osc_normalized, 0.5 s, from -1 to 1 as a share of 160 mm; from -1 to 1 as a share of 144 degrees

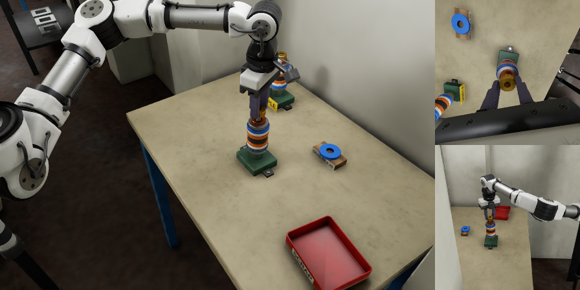R 776 -100 191, 0 1 -100, -95 -32 0, 33. Base. Camera 307 -588 716, 41 59 -69, 80 -60 -4

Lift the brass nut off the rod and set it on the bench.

[-0.144, 0.131, 0.151, -0.001, 0.002, -0.357, 1.00, 0.000, 0.000, 0.000]
